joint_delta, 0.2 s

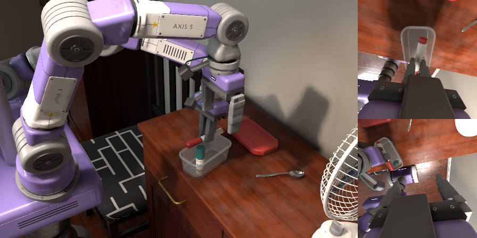R joints 4 9 -7 91 -19 78 -7, 407 -338 280, 0 0 -100, 0 -100 0, 94. L joints -38 71 2 48 -11 78 49, 468 -197 106, -13 -4 -99, 9 -100 2, 16. Torso joints 225. Camera -50 -945 801, 41 71 -57, 87 -50 -1

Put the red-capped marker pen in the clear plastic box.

L508519496530498450499485
